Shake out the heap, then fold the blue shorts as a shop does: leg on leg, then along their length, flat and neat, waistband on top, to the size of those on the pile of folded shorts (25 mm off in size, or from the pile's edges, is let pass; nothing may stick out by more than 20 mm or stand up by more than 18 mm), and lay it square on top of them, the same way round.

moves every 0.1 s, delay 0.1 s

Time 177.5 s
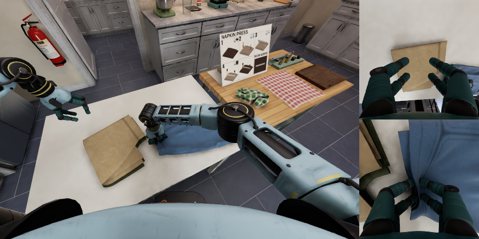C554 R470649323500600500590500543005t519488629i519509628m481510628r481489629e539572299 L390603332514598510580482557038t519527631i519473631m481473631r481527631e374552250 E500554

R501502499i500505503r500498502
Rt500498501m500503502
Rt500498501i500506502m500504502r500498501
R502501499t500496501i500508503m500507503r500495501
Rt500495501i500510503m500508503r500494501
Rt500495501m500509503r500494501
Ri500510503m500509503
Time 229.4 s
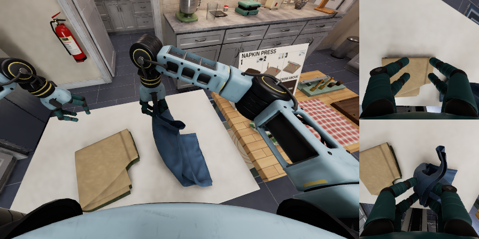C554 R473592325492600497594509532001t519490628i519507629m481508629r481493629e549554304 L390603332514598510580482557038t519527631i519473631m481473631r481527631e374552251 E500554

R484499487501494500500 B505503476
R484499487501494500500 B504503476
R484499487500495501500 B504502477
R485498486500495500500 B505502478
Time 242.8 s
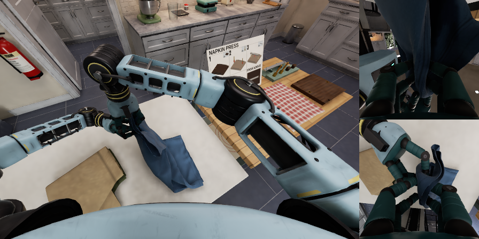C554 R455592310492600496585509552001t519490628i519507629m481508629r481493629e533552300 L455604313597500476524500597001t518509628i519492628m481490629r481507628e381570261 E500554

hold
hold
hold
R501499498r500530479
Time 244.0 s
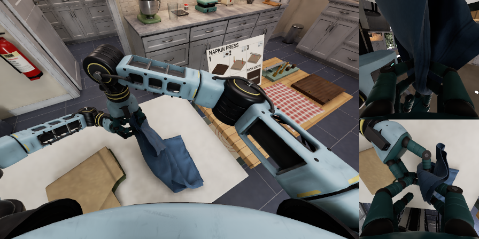C554 R455592310492600495585509552022t519480631i519518630m481521631r481480631e533552300 L455604314597500476524500597001t518509628i519492628m481491629r481507628e381570261 E500554

Ri500509501r500501500
Ri500508501
Ri500508502
hold
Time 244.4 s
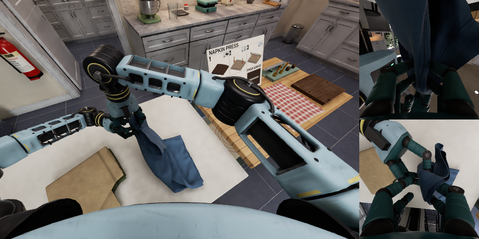C554 R455592310492600495585509552023t519480631i519520630m481520631r481480631e533552300 L455604314597500476524500597001t518509628i519492628m481491629r481507628e381570261 E500554

hold
hold
hold
R502492500500500500500e500492501
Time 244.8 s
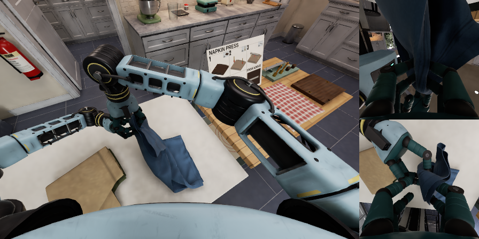C554 R455592310492600495585509552024t519480631i519520631m481520631r481480631e533552300 L455604314597500476524500597001t518509628i519492628m481491629r481507628e381570261 E500554

R503483500500500501500r500499500e500483501
R504473501e504477500
R505469500499500502500t500499500i500501500m500501500e505472500
R506469500499500502500i500496499
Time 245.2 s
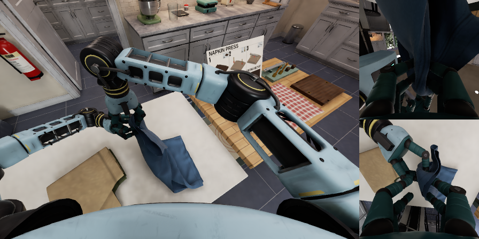C554 R455584310491599495585510552030t519480631i519526632m481520631r481480631e535545300 L455604313597500476524500597001t518509628i519492628m481491629r481507628e381570261 E500554

R507472501498500503500t500498500i500497499m500502500r500498500
R508480501498500503500t500498500i500497499
R510487501497500504500t500496500i500501500m500503500r500496500
R513492502497500504500t500497500r500497500
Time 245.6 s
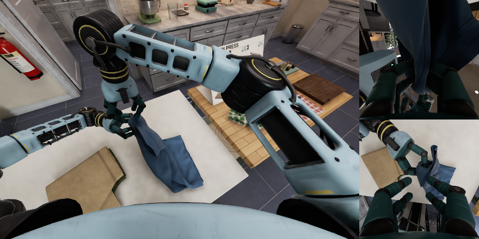C554 R458576311487599493584515552030t519477631i519523631m481522631r481478631e538541301 L455604314597500476524500597001t518509628i519492628m481491629r481507628e381570261 E500554

R517494502497500505500t500496500i500504500m500504500r500496500
R521495502497499505500i500503500
R524496501497500506500t500496500i500504500m500505500r500496500
R528497501496500505500
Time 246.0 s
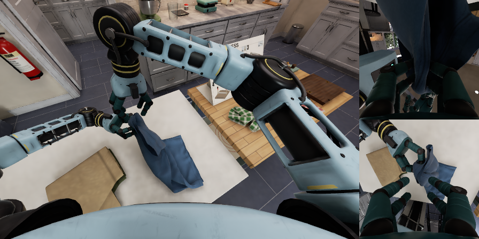C554 R464575312481598489583522551037t519473631i519527631m481526631r481474631e546543304 L455604314597500476524500597001t518509628i519492628m481491629r481507628e381570261 E500554

R531497502496500505500t500496500i500504500m500504500r500496500
R535497502496500505500m500503500
R537497503496500505500t500496500i500505500m500504500r500495500
R541498503496500505500
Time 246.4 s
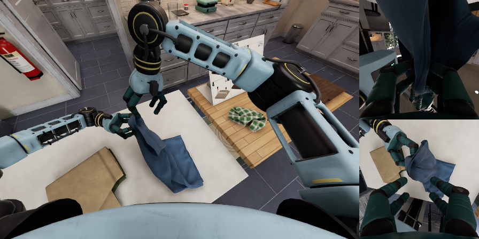C554 R475574313474595485581530550045t519469631i519530631m481530631r481470631e559547305 L455604313597500476524500597001t518509628i519492628m481491629r481507628e381570261 E500554

R542499502496499505500t500497500i500504500m500504500r500496500
R538499502497499504500
R531499502498500503500 Lm500532478
R519499501498500502500
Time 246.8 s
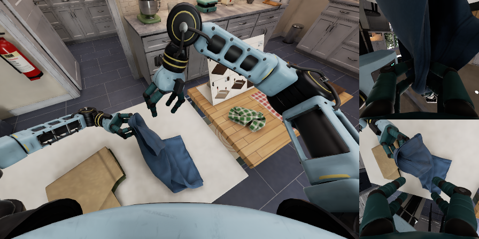C554 R487573314469593482579536549052t519466631i519534631m481534631r481466631e572551304 L455604313597500476524500597001t518509628i519492628m481491629r481507628e380570261 E500554

R509500500
hold
hold
hold
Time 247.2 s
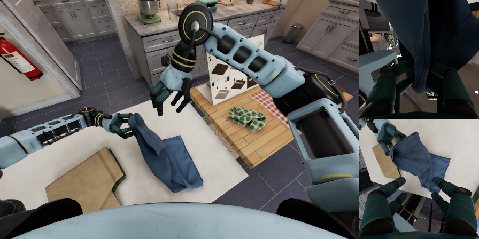C554 R489573315468593481579537549052t519466631i519534631m481534631r481466631e574552303 L455604313597500476524500597001t518509628i519492628m481491629r481507628e380570261 E500554

hold
hold
R502499498
hold
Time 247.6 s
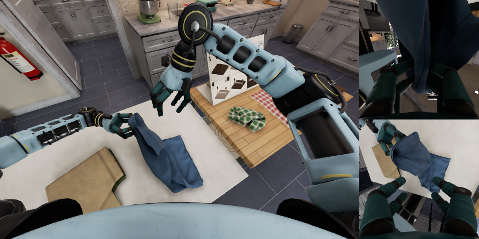C554 R490573315468593480579537549052t519466631i519534631m481534631r481466631e574551303 L455604313597500476524500597001t518509628i519492628m481491629r481507628e380570261 E500554

hold
hold
R502499499
hold
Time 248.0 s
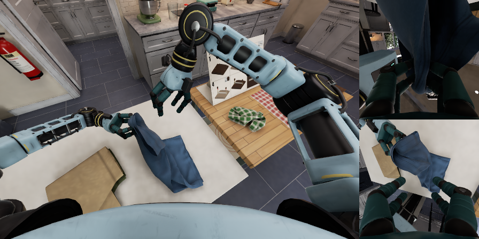C554 R490573315468593480579537549052t519466631i519534631m481534631r481466631e575551303 L455604313597500476524500597001t518509628i519492628m481491629r481507628e380570261 E500554

hold
L501499498500503500500
L502499497500506500500
L503498497500510500500
L504498496500513500500
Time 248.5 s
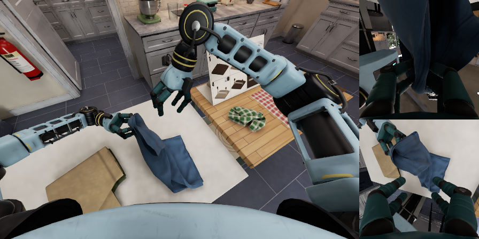C554 R490573315468593480579537549052t519466631i519534631m481534631r481466631e575551303 L455604313595500470530500595000t518509628i519492628m481490629r481507628e382571263 E500554

L504498496500514500500
L505498495500515500500
R501500498 L505498495500515500500
L505498494500516500500
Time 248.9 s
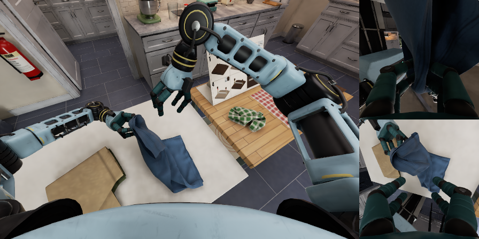C554 R490573315468593480579537549052t519466631i519534631m481534631r481466631e575551303 L456603311589500454546500589000t518509628i519492628m481490629r481507628e386573270 E500554

L504498495500515500500
L505498495501515500500
L505498495501515500500
L505497494501516500500
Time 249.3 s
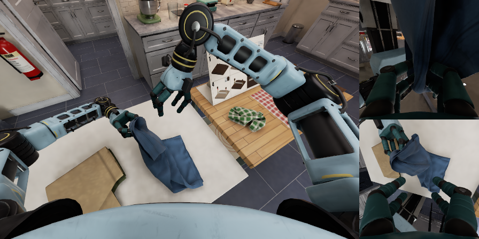C554 R490573314468593480579537549052t519466631i519534631m481534631r481466631e575551303 L457603309579500438562500579000t518508628i519492628m481490630r481507628e391574276 E500554

L505498494500516500500
L505498494500515500500
L505498495500515500500i500530480e519499518
L505498494500515500500e519496519
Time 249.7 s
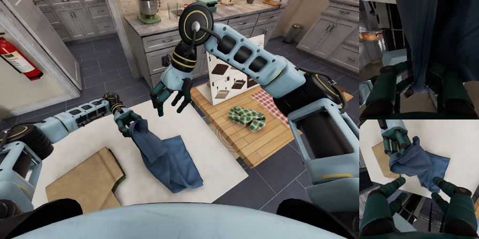C554 R490573314468593480579537549052t519466631i519534631m481534631r481466631e575551303 L458603307566499425575500566000t518508628i519492628m481490630r481507628e397575281 E500554

L506498494500515500500e521481527
L506498494500515500500e525462533
L504498496500512501500e528453534
L501498498501507501500e527456528
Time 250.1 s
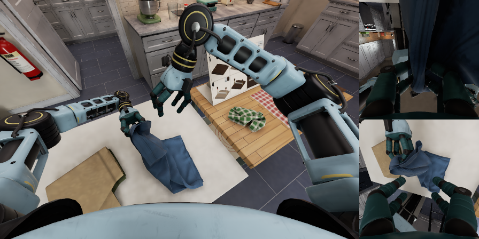C554 R490574314468593480579537549052t519466631i519534631m481534631r481466631e575552303 L460602306552498414586499552000t518508628i519492628m481490630r481506628e404565291 E500554

L499499499
L498499499501501501500r500472481e511486509
hold
hold
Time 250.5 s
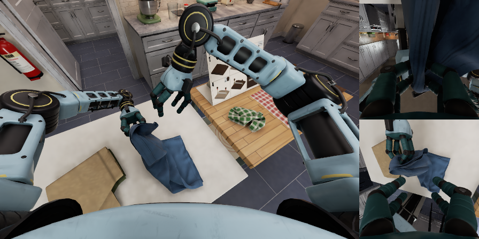C554 R490573314468593480579537549052t519466631i519534631m481534631r481466631e575552303 L459602306550500413587500550000t518508628i519492629m481490630r481506628e408558295 E500554

hold
hold
hold
hold
R501502501501498501500
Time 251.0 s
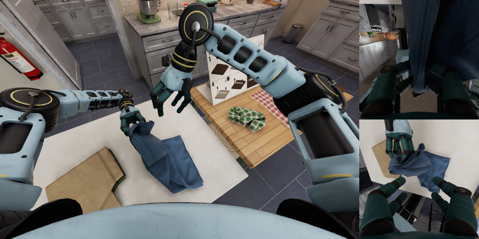C554 R490573314468593480579537549052t519466631i519534631m481534631r481466631e574551303 L459602306549500413587500549000t518508628i519492629m481490630r481506628e408557295 E500554

R502505503503496503500t500499500
R502509505504493506500
R503512506505491507500i500501500m500501500r500499500
R503514507506490508500
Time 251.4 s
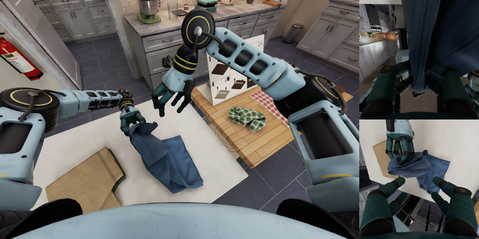C554 R490576316465592482573539556053t519465631i519534631m481534631r481466631e576554303 L459602306549500413587500549000t518508628i519492629m481490630r481506628e408557295 E500554

R502514508506489508500
R502514508506489508500r500499500
R502513508506489509500t500499500i500501500m500501500
R502513507506490509500
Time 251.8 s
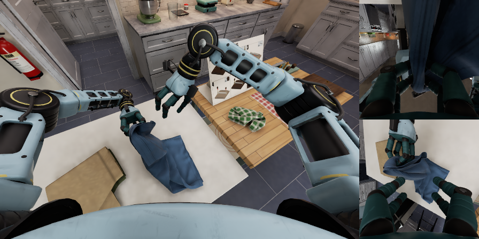C554 R490581319458589483561542568053t519465631i519535631m481535631r481465631e580559301 L459602306549500413587500549000t518508628i519492629m481490630r481506628e408557295 E500554

R501513507506490509500i500501500m500501500r500499500
R501514507506490508500
R500514507506489508500t500499500i500501500m500501500r500499500
R500513506506489508500
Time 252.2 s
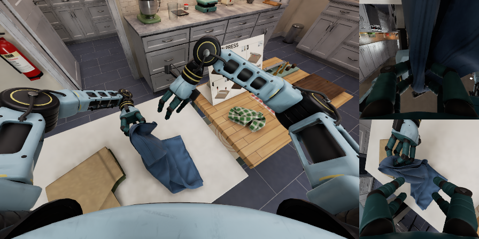C554 R490586322451586483547542577055t519464631i519535631m481535631r481465631e582564300 L459602306549500413587500549000t518508628i519492629m481490630r481506628e408557295 E500554

R500513506506489508500i500501500m500501500r500499500
R500513506506490508500
R499512506506490508500t500499500i500501500m500501500r500499500
R499512506506490509500
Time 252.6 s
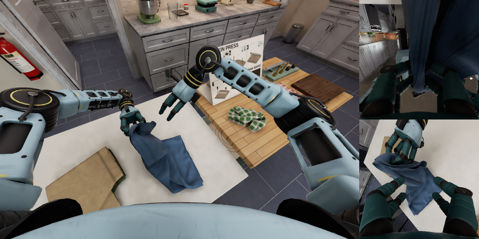C554 R490591325445582482532541585056t519464631i519536631m481536631r481464631e583568298 L459602306549500413587500549000t518508628i519492629m481490630r481506628e408557295 E500554

R498512506506489509500
R498513505506489509500
R498513505506489508500
R498512505506490508500
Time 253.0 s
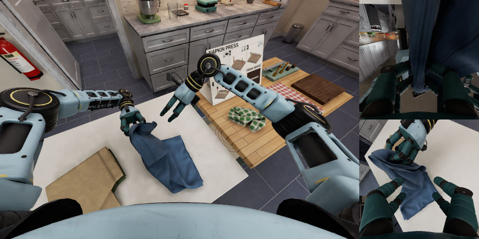C554 R489595327439577479516537591057t519463631i519536631m481536631r481464631e583572297 L459602306549500413587500549000t518508628i519492629m481490630r481506628e408557295 E500554

R497512504506490508500
R497512504506490508500
R497512504506490508500
R497512505506490508500
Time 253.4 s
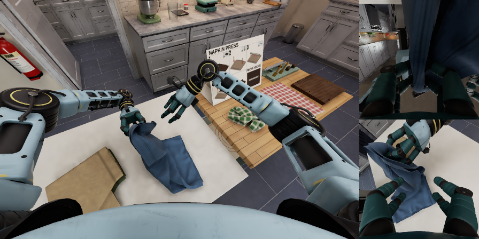C554 R487599329435572477501531595057t519463631i519536631m481536631r481464631e582576296 L459602306549500413587500549000t518508628i519492629m481490630r481506628e408557295 E500554

R496512504506489509500
R496512504506489509500
R496511504506489508500
R496511504506490508500
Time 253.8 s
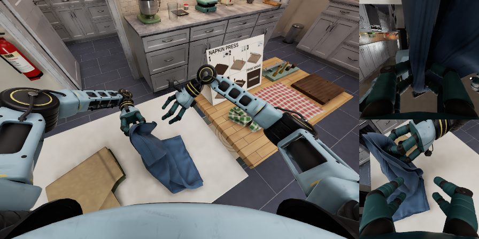C554 R486604331431567472485524596057t519463631i519536631m481536631r481464631e580580295 L459602306549500413587500549000t518508628i519492629m481490630r481506628e408557295 E500554

R495511503506490508500
R495511503506490508500
R494511503506490508500
R494511503506490508500
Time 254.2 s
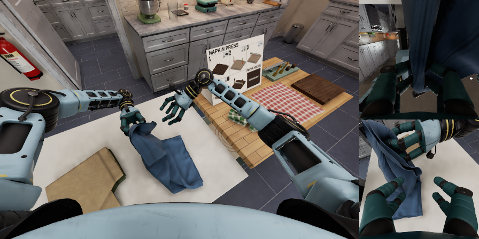C554 R484608332428562468471515594057t519463631i519536631m481536631r481464631e576582295 L459602306549500413587500549000t518508628i519492629m481490630r481506628e408557295 E500554

R494511502506489508500
R494511502506489508500
R493511502506490508500
R494509501505492507500
